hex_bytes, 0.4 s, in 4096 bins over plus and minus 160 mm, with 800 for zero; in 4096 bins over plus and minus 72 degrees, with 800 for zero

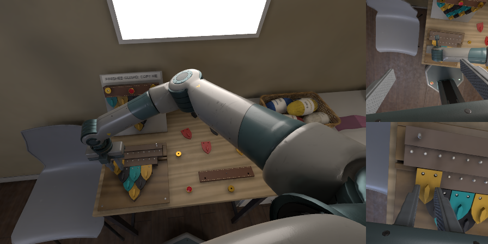R -288 715 335, 0 100 0, 99 0 11, 28. L -361 78 376, 0 100 0, 93 0 37, 128. Base. Head -21 50. Camera 767, 0 77 64, 100 0 0

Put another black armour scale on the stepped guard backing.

968A6E61F7FE80280EC837FF7FB800800800800000800800800800800
